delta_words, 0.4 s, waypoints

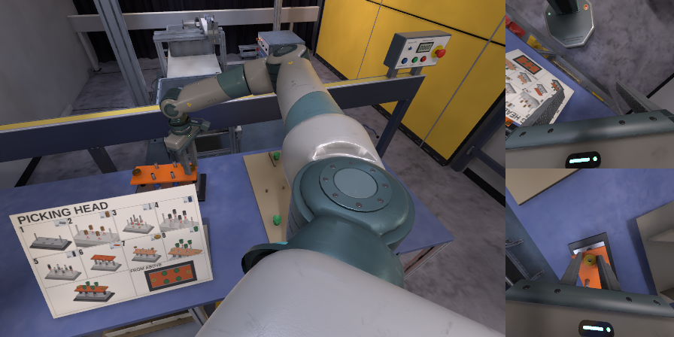R -224 603 614, 0 100 0, -35 0 -94, 38. L -464 355 -15, 0 100 0, -46 0 -89, 128. Base. Head -62 45. Camera 722, 0 70 71, 100 0 0

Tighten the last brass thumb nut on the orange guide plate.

R up 1 cw 1 close 38 L right 0 tipaway 0 B500500500
